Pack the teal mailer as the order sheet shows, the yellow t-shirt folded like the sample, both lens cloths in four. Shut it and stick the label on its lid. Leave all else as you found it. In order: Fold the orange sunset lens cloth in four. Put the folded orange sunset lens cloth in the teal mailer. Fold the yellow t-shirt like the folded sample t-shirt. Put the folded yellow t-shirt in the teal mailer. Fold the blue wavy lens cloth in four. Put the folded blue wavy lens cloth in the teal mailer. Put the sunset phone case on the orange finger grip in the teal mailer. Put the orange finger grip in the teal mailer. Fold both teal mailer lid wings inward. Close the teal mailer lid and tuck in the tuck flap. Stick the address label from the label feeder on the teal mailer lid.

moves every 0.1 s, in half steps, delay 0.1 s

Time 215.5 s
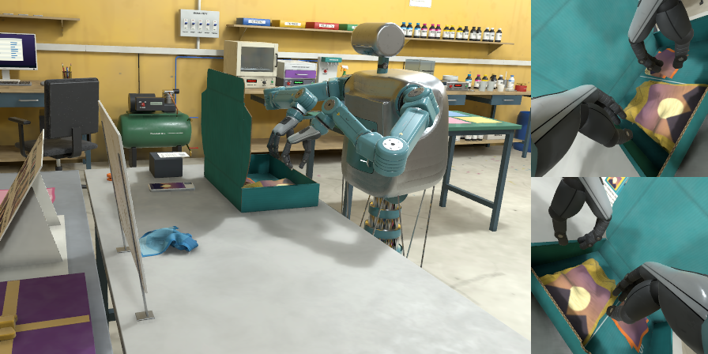C516 R516607714497600498420497440021t515529625i521565625m504565626e511568798 L528607679496600500600504504021t515471625i521435626m504435626e591584621

R484468521503500497500 L502470475
R486472520503500497500e498474520 L502472475500500497500
R487478516 L500478479500500497500
R491484511502500499500 L501484486
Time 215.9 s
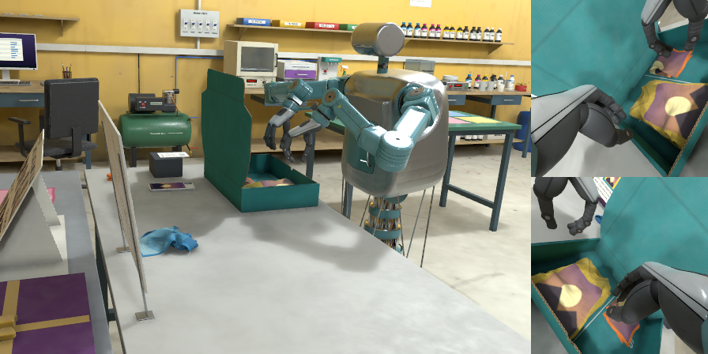C516 R513601718499600499420499440021t515529624i521565625m504565626e511563803 L528601674499600500600501504021t515471625i521435626m504435626e592580618

L500492494
R498498501
hold
L500500500
hold
R496506495 L493506501
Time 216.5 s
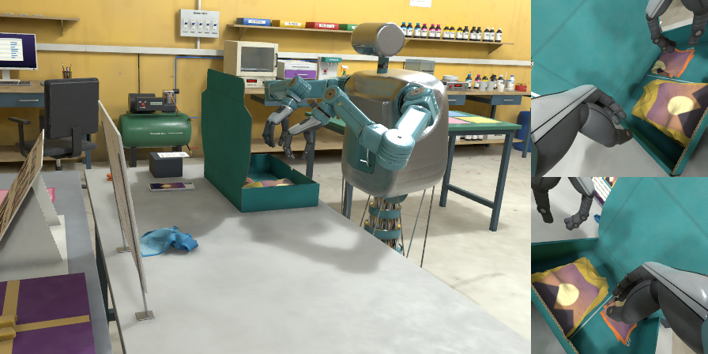C516 R512599720500600500420500440021t515529624i521565625m504565626e511562804 L528599672500600500600500504021t515471625i521435626m504435626e592578618

R490516488 L483516504
R483528480500498500500 L472528508500502500500
R478538474500496500500 L462538511500504500500
R474544470500496500500 L456546513500504500500
